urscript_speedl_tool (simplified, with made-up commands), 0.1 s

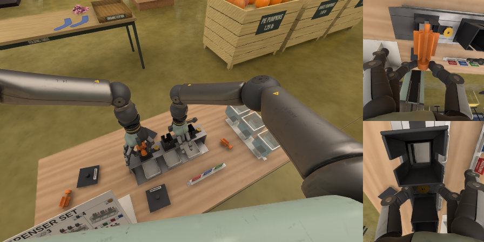R -11 717 419, 0 100 -1, 46 -1 -89, 20, tips 0 -21 144, 23 87 141, 0 17 146, -23 90 140. L -170 624 291, 9 98 -19, 89 0 45, 19, tips 0 18 145, 23 -78 145, 0 -18 146, -23 -78 145. Base. Camera 864, 0 80 60, 100 0 0

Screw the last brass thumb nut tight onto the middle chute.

right: speedl(in_tool([-0.003, 0.000, -0.005, 0.00, 0.00, 0.00]), a=5)
right: rq_move(162)
right: set_thumb([0.000, -0.058, 0.000])
right: set_index([0.000, 0.039, -0.029])
right: set_middle([0.000, 0.062, -0.004])
right: set_ring([0.000, 0.011, -0.006])
left: speedl(in_tool([0.003, -0.006, 0.001, 0.00, 0.00, 0.00]), a=5)
left: rq_move(247)
left: set_thumb([0.000, 0.000, 0.000])
left: set_index([0.000, 0.000, 0.000])
left: set_middle([0.000, 0.000, 0.000])
left: set_ring([0.000, 0.000, 0.000])
set_base([-0.002, 0.002, 0.01])
